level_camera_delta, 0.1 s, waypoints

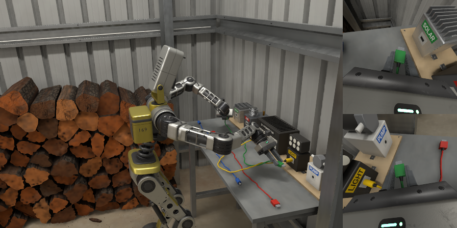R 496 788 1361, 50 62 -61, -77 0 -63, 27. L 349 809 2054, 20 62 76, 97 0 -26, 27. Base. Camera 882, -2 35 94, 100 5 0

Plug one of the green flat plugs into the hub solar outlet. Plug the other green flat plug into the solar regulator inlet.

R497502526501482501490 L498491508500517500474 B499500500
